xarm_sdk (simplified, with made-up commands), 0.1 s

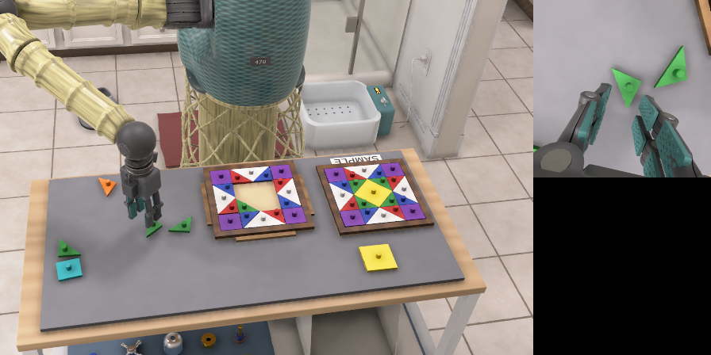R 639 -360 920, 0 1 -100, 68 73 1, 40. Base. Camera 1800 -342 2124, -71 17 -68, 18 98 6
arm.set_servo_cartesian([639.4, -359.8, 920.5, 179.5, -0.5, 137.1])
arm.set_gripper_position(302)
base.move(0.0, 0.0, 0.0)

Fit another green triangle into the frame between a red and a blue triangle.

arm.set_servo_cartesian([649.1, -411.2, 920.5, 179.8, -0.2, 135.9])
base.move(0.1, 0.0, 0.0)
